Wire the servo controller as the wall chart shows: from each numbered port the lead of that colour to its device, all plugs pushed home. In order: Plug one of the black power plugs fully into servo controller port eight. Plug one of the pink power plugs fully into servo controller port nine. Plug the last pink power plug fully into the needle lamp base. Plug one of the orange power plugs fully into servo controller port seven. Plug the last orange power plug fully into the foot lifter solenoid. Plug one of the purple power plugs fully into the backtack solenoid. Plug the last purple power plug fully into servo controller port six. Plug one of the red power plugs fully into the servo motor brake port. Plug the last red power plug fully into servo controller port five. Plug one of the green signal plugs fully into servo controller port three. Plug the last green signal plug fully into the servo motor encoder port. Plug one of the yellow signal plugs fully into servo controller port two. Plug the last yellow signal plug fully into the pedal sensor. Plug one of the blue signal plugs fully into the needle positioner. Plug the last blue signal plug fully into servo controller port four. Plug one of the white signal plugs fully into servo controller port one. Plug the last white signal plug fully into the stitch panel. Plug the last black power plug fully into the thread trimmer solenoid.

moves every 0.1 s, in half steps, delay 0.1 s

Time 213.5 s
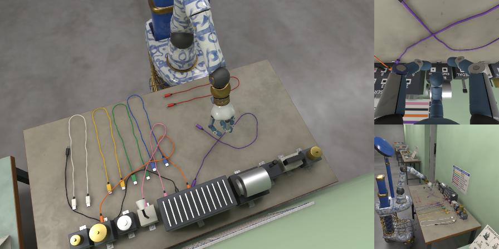C567 R547749349518584448596473490033t500480642i529516646m517490596e503654443

R587522562
R585528558
R580530554
R561530542
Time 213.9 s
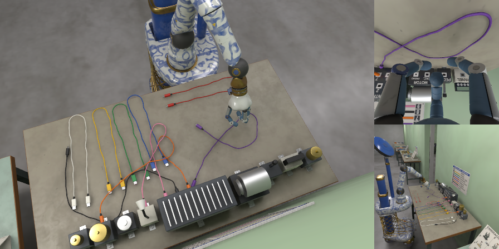C567 R563753361518584448596473490033t500480642i529516646m517490596e508654444

R536526525
R517516511
hold
hold
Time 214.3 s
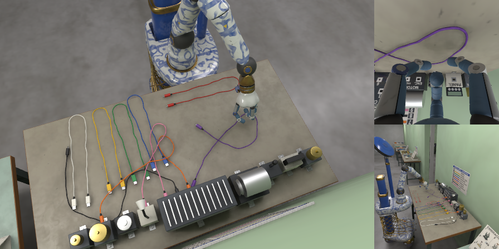C567 R572759367518584448596473490033t500480642i529516646m517490596e513655442

hold
Rt500524496
Rt500526494
hold
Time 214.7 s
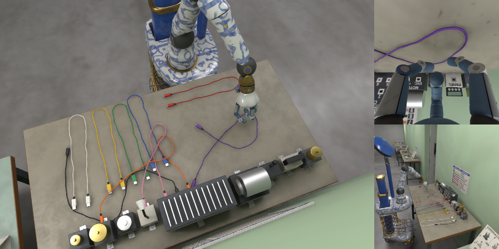C567 R572759367518584448596473490029t500485642i529516646m517490596e513655442

Rt500507498
hold
hold
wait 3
R498508502
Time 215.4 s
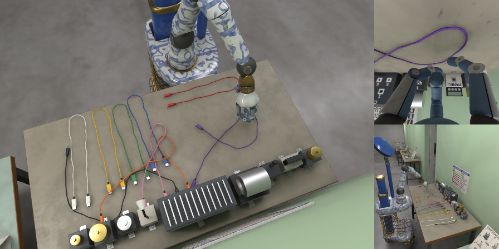C567 R572759367518584448596473490023t500505637i529516646m517490596e513655442

R498516502
R498518502
R500518502
R500522500
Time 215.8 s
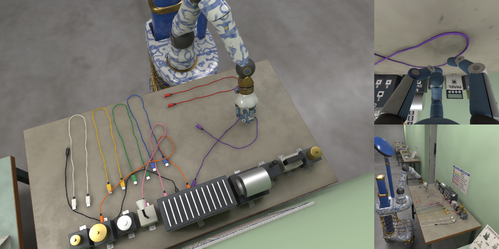C567 R572761367518584448596473490023t500505637i529516646m517490596e514656441

R498526500
R500522500
R502514502
R521508514
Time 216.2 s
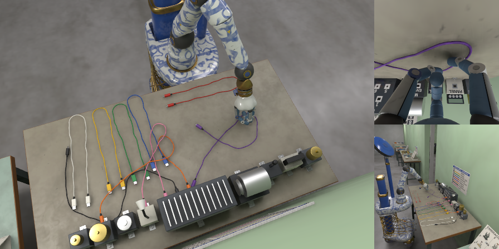C567 R572766367518584448596473490023t500505637i529516646m517490596e516657438

R538502529
R547500537i504502502
R549500536i507502502
R549500536i509503502
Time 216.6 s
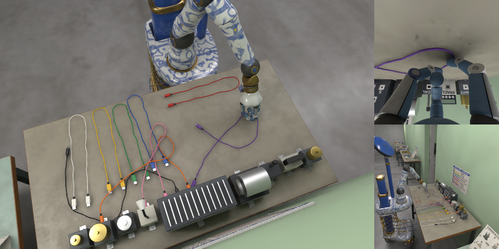C567 R580767373518584448596473490022t500505637i527517646m517490596e519658438

R549502536i510503502
R549502536i511503502
R549502536i512502502
R551504536i512502501
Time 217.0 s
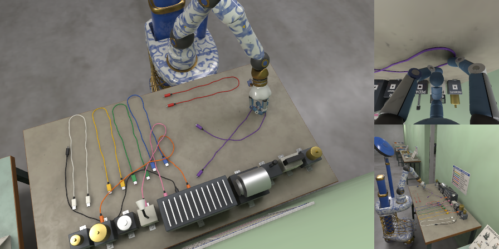C567 R590767381518584448596473490024t500505637i529518647m517490596e523659439

R551504536i512501501
R551504536i512501501
R545504533
R519502513i511502502
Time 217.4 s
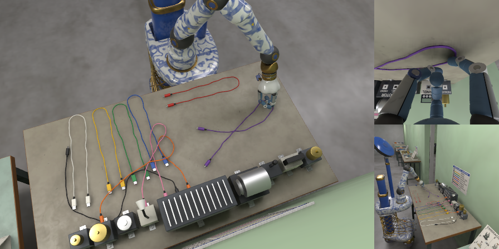C567 R600767389518584448596473490024t500505637i530516646m517490596e529661438

R491500493i511503503
R481496485i509504503
R483490487i504501503
R491476491i496496501
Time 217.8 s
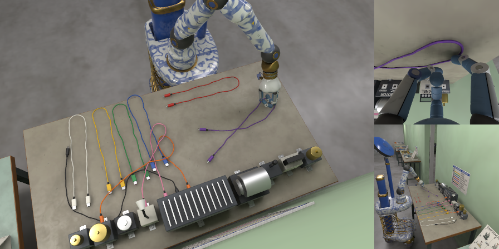C567 R600766389519584449596472490029t500505637i536521648m517490596e529660439

R496464496i492494500
R498472500i493496499
hold
hold
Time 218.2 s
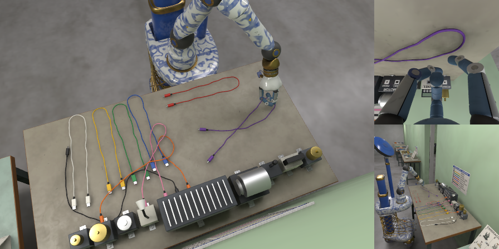C567 R599760388518584448596473490024t500505637i531516649m517490596e525659440

R500500500
R496498498500502500500t500491498i486493489m491505517
R481492491500508500500t500477495i487494484m469518535
R461488483500516500500t500476496i494498487m464520533
R441486462500526500500t500482498m471516520
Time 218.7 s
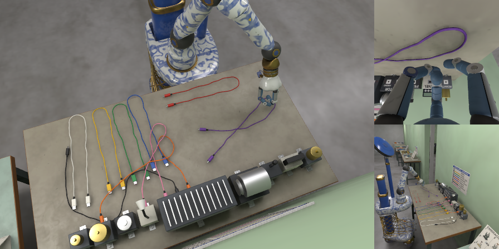C567 R597760387517584448595473487008t500495635i519510639m509495613e525658441

R425488441500534500500i502502498
R421492432500536500500
R421492430500536500500
R422494428500536500500
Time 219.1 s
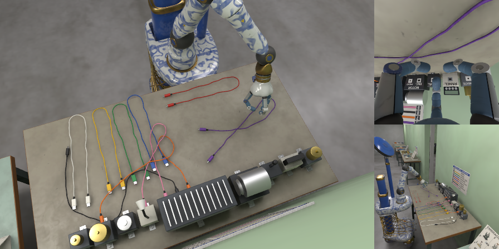C567 R582757376505584446590473467029t500478633i520512633m480511633e520657441

R424498427500536500500
R424500425498536500500
R424500425498536502500
R424502427500536502500
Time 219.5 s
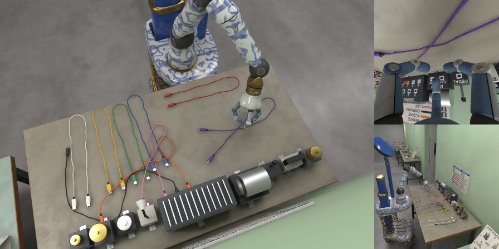C567 R566757360491584446578472444030t500477633i520512633m480511633e519658437

R426504425500536500500
R426506425498534500500
R426510427498532500500e498522450
R428516427498532500500
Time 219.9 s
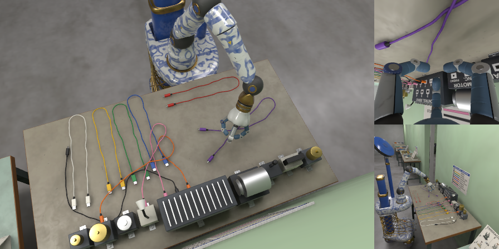C567 R549758344477584451561473425030t500477633i520512633m480511633e520661429

R433522431498528500500
R450526448498520500500
R470524468498510500500
R487514487498504500500
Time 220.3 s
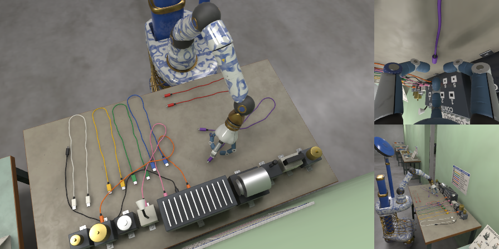C567 R535762330468584456545473415030t500477633i520512633m480511633e520667418

R496504496
hold
hold
Rm511494503
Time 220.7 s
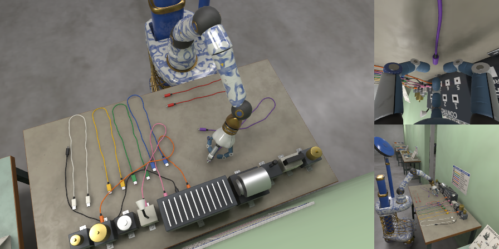C567 R534764329467584456543472414030t500477633i520512633m480511633e520668416

Rm515492496
Rm519490485
Rm518490483
Rm516491481
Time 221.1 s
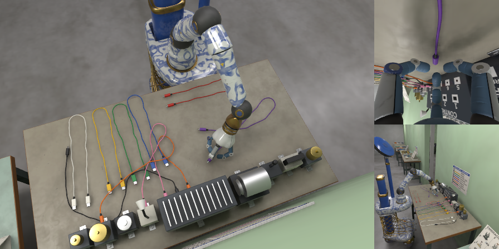C567 R534764329467583456543472414017t500477633i520512633m497502625e520668416

Rm513492481
Rm511493481
Rm509494484
hold
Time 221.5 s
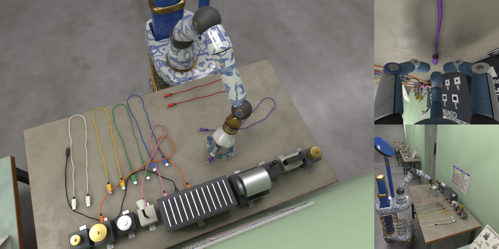C567 R534764329467583456543472414024t500477633i520512633m512493605e520668416

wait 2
Rm501500499
hold
R494506496
R487514491
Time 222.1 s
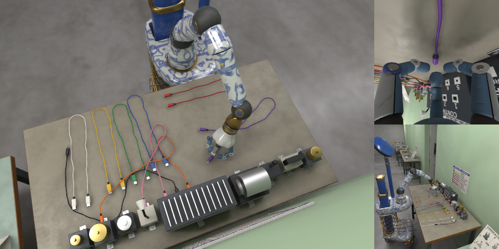C567 R534764329467583456543472414028t500477633i520512633m518490595e520668416

R487522491
R492526495
R496524498
R498520498
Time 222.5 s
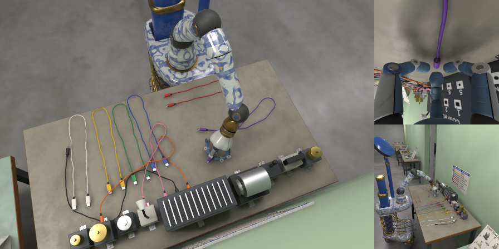C567 R531767327467583456543472414028t500477633i520512633m518490595e520670414

R500512500
R500504500
hold
hold
Rt500511507i489493503
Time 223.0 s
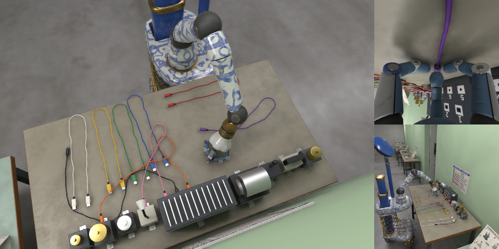C567 R531771327467584456543472414028t500478632i519512632m518490595e521670413

Rt500515507
Rt500511506i492494502
Ri495495499
Ri494492497
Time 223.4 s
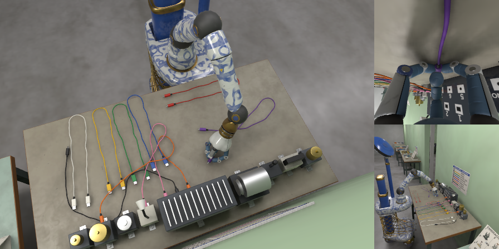C567 R531770327467584456543472414016t500490639i513511638m518490595e521670413

Rt500502501
Ri494492496
hold
hold
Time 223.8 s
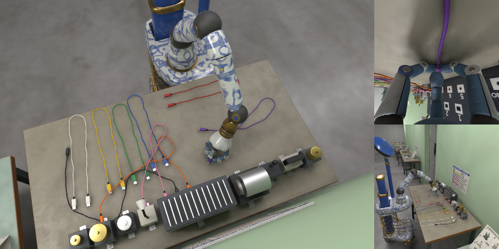C567 R531770327467584456543472414016t500490640i513511638m518490595e521670413

Rt500514499i488490498
Rt500515498i486489495
Rt500513498i486487494
Ri487483491
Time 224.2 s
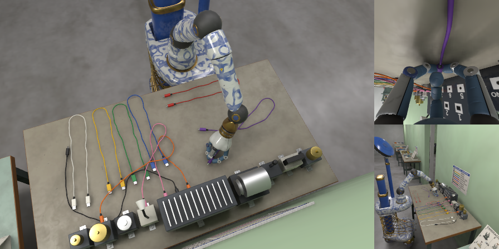C567 R531770327467583456543472414014t500495643i512515642m518490595e521670413

Rt500509496i487481490
hold
hold
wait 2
R500500498
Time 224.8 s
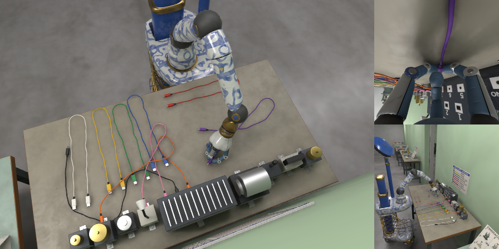C567 R531770327467583456543472414014t500495643i512515642m518490595e521670414

R502488502
R513474515
R520460527
R509444519500494500500t500512493
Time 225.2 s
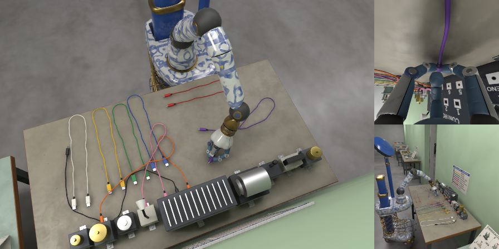C567 R533766329467583456543472414014t500493645i510513642m518490595e520669415

R490436503502484500500i489484491
R475440494502474502500
R471454490500468502500
R471464488500466500500
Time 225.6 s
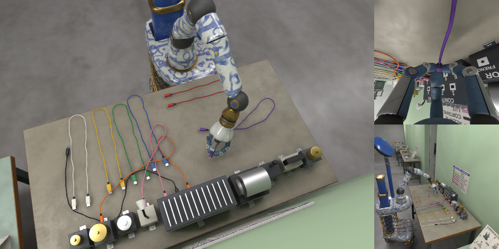C567 R531754330473584452555473421014t500493645i511513642m518490595e515663423

R469472488502466500500
R469478486502466500500
R469482486500466500500
R469484484500464500500
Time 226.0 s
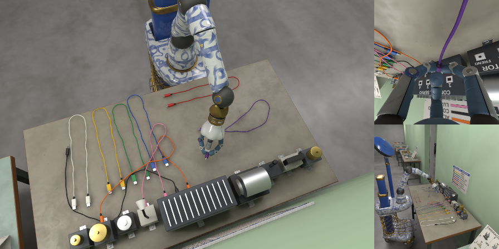C567 R525748327486584448573473437014t500493645i510513642m518490595e508659428

R471488484500464500500
R471490484500464502500
R471490484500464502500
R470492480500464500500
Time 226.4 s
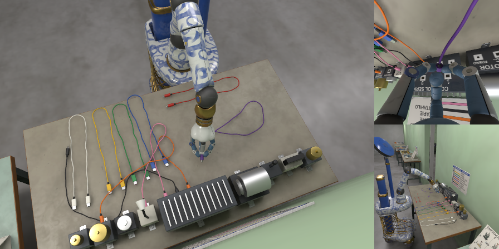C567 R519745324499584446587474459014t500493645i510513642m518490595e501658429

R472496476502466500500
R476500470502464500500
R479500465500466500500
R486502469498476500500
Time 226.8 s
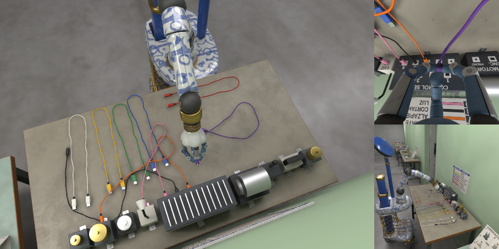C567 R515745319511584448594474479014t500493645i510513642m518490595e491660426

R496502476498488500500
R501502486
R502502496500498500500
hold
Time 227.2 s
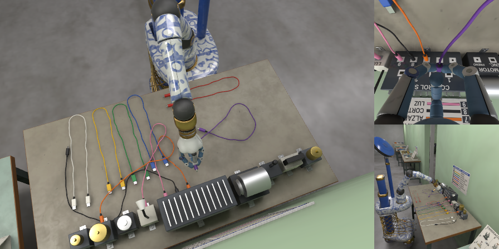C567 R513745314517584449596474490014t500493645i510513642m518490595e486663421

hold
hold
R505518492498500498500
R509538483496498494500
R512554477494498494500
